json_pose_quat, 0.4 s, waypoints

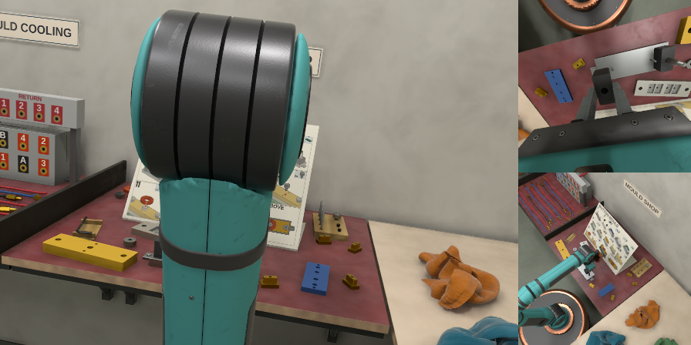R 398 156 148, 0 0 -100, -33 94 0, 29. Base. Camera -396 -253 444, 87 42 -24, 46 -88 11
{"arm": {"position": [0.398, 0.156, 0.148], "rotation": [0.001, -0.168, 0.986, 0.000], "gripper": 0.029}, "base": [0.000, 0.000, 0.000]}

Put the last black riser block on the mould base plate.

{"arm": {"position": [0.398, 0.157, 0.112], "gripper": 0.020}}
